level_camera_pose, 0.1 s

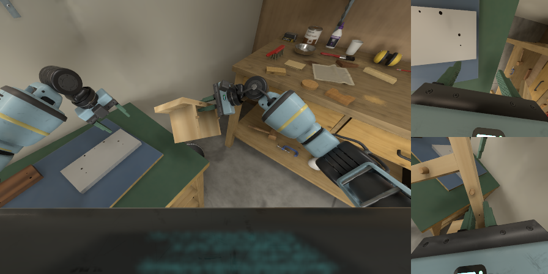R -18 373 466, -86 47 18, -18 -63 75, 18. L -341 417 428, 23 95 21, 69 -31 66, 80. Base. Head 0 50. Camera 582, 0 77 64, 100 0 0
R496593366414547518482437575018 L415604357523595521569469566080 B500500500 E500500

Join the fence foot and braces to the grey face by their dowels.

R496591365406530517490429570001 L426598358541590517568458560069
